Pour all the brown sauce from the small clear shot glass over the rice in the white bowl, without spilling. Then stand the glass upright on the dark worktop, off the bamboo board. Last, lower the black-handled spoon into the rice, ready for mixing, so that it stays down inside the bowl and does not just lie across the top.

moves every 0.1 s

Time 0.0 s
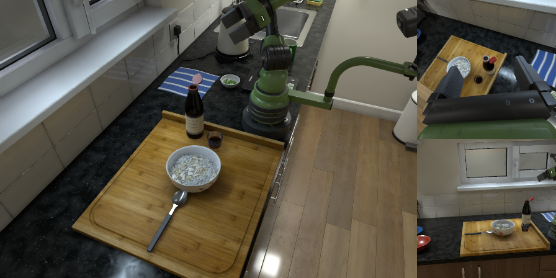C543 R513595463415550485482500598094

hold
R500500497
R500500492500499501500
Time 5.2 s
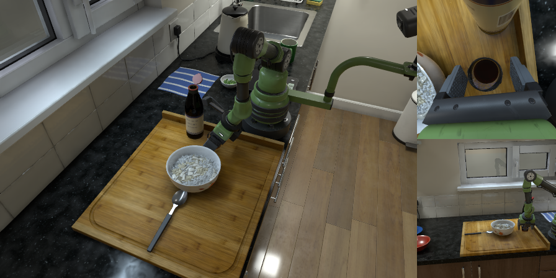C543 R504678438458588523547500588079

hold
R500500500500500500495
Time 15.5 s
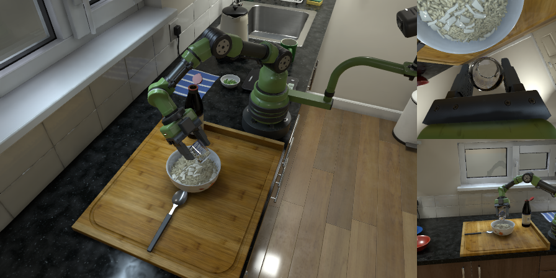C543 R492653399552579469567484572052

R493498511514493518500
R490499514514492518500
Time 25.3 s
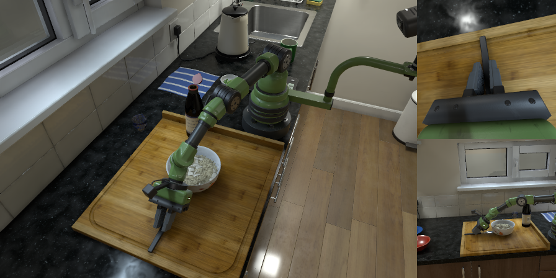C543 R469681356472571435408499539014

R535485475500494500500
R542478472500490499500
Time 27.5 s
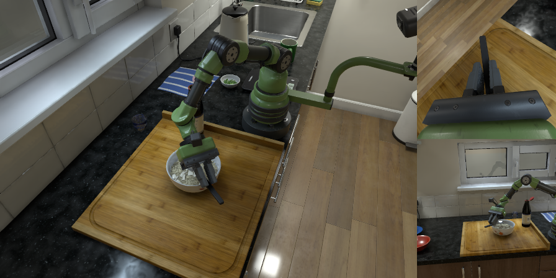C543 R501657374538554425411500454014

R504501509491496495500
R502501504
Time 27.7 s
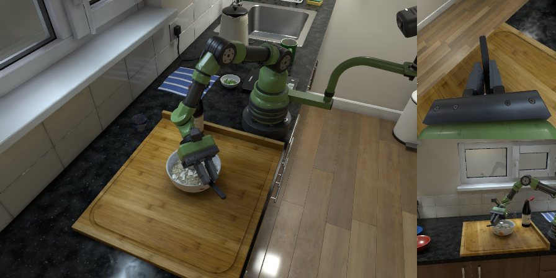C543 R501657376542548423412500452014

hold
R500500501
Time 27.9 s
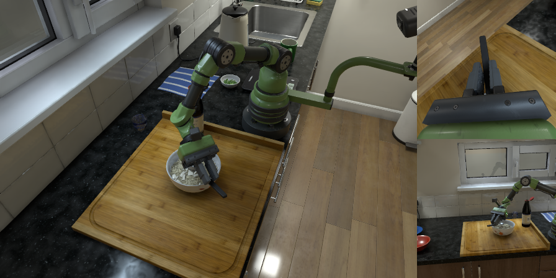C543 R502657377543546422413500451014

hold
hold
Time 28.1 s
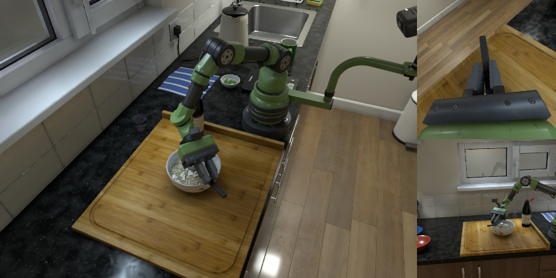C543 R502657377543546422413500451014

R500501501498500499500
R500502501496500498500
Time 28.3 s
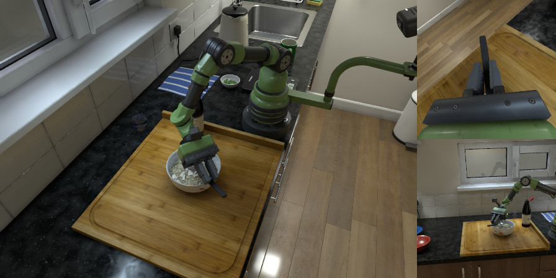C543 R502657377543545422413500451014

R499504503492500496500
R497507506490500494500
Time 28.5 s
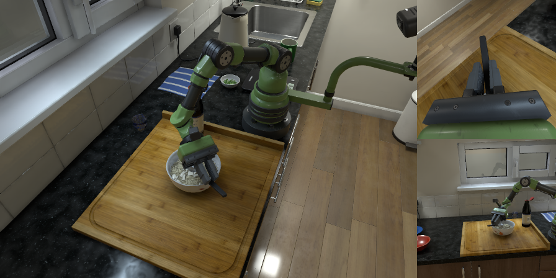C543 R502658377544542421413500451014

R495510509488500493500
R493512512488500493500
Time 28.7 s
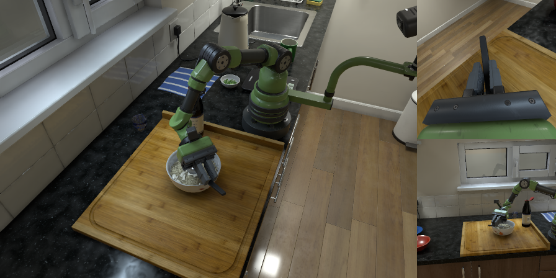C543 R501659379546534418413500451014

R493512512491500495500
R494511511494500497500
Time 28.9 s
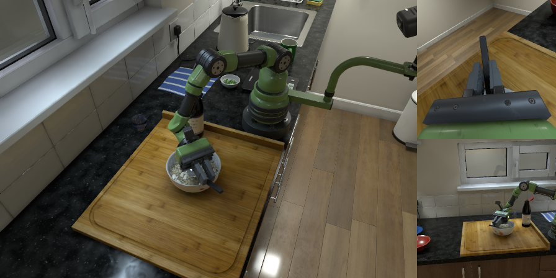C543 R499661381547527416413500451014

R496508508
R497506505
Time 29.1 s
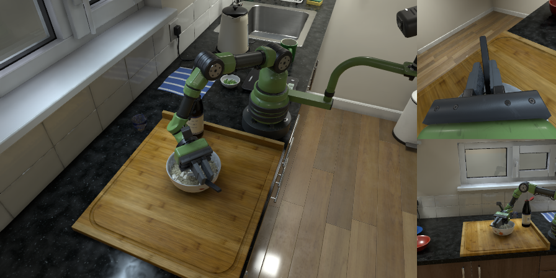C543 R499663382547525416413500451014

hold
hold
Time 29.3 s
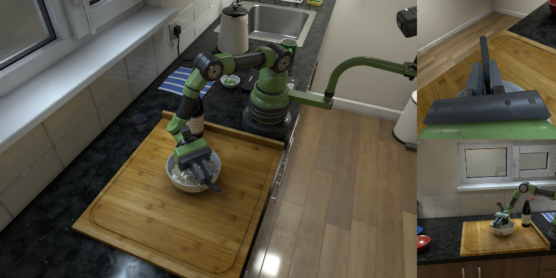C543 R498663383547525416413500451014

R500501501
hold
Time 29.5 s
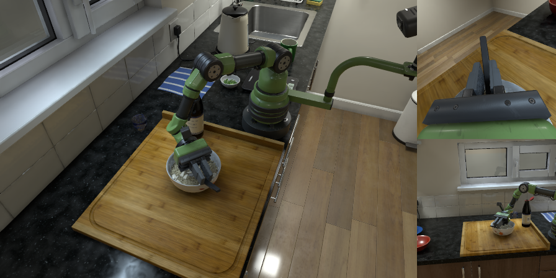C543 R498664383547525416413500451014

hold
hold
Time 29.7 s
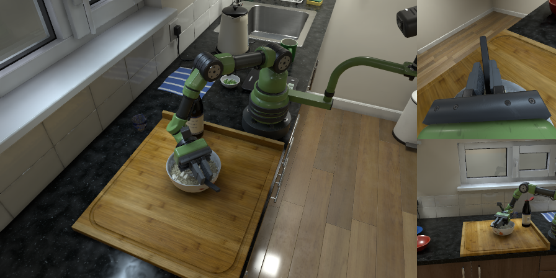C543 R498664383547525416413500451014

hold
hold
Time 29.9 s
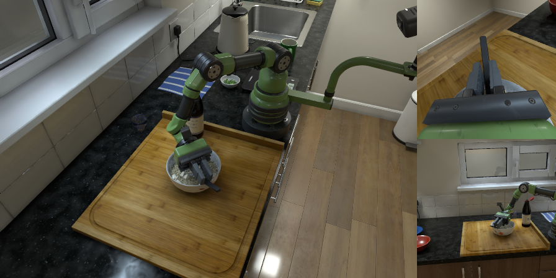C543 R498664383547525416413500451014

R500500500500500500513
hold
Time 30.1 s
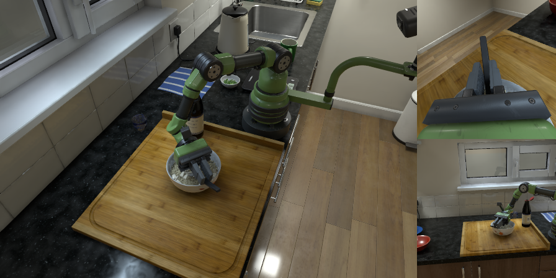C543 R498664383547525416413500451014

hold
hold
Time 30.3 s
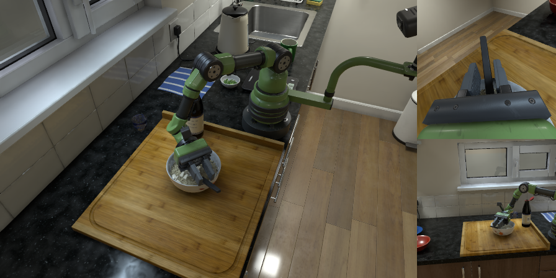C543 R498664383547525416413500451027

R500498500
R499493502
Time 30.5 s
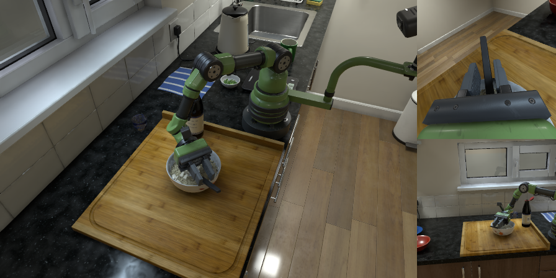C543 R498664383547525416413500451027

R498484504500500500509
R495472508
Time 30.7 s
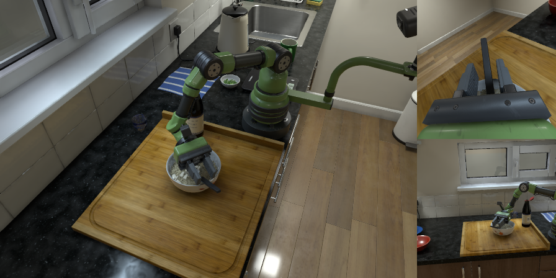C543 R498662384547525416413500451036

R494461511500500500530
R493454512
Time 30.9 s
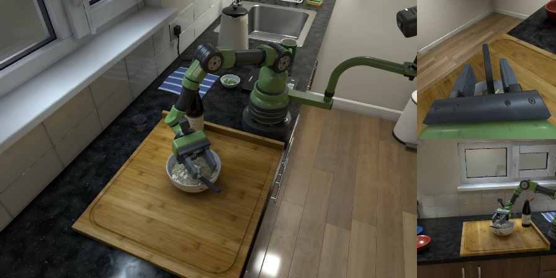C543 R497656385547525415413500451057

R494453512500500500513
R495462510
